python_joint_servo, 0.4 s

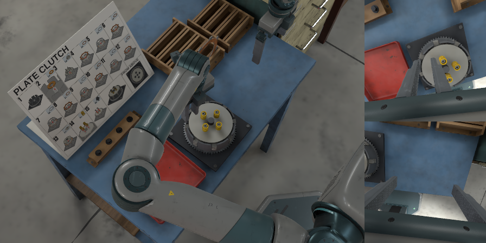R joints 116 49 -102 118 -72 89 -113, 511 -245 979, 0 0 -100, 0 -100 0, 128. L joints 101 25 -94 104 -81 88 67, 571 69 916, 1 1 -100, -20 -98 -1, 27. Torso joints 592. Camera 191 574 2140, 28 -34 -90, -77 -63 0
right.servo_j([2.027, 0.855, -1.785, 2.061, -1.248, 1.553, -1.970])
right.gripper.move(0.128)
left.servo_j([1.765, 0.438, -1.643, 1.818, -1.413, 1.541, 1.172])
left.gripper.move(0.027)
torso.move(0.592)

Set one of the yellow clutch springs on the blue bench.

right.servo_j([2.026, 0.855, -1.786, 2.061, -1.250, 1.551, -1.970])
left.servo_j([1.751, 0.369, -1.672, 2.007, -1.431, 1.466, 1.630])
